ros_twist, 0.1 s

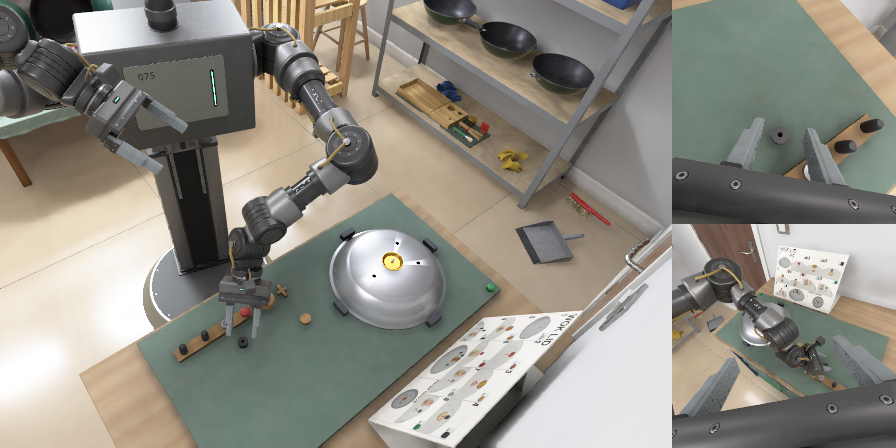R 399 -66 1321, 46 69 -56, 85 -53 4, 110. L 592 -9 908, 58 -29 -76, -45 -89 0, 47. Base. Camera 1082 -99 1904, -55 33 -77, 40 91 10

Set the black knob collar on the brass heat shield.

right_twist: {linear: {x: 0.000, y: 0.000, z: 0.000}, angular: {x: 0.00, y: 0.00, z: 0.00}}
right_gripper: {position: 0.110}
left_twist: {linear: {x: 0.011, y: -0.004, z: -0.021}, angular: {x: 0.00, y: 0.00, z: 0.00}}
left_gripper: {position: 0.047}
cmd_vel: {linear: {x: 0.000, y: 0.000}, angular: {z: 0.00}}
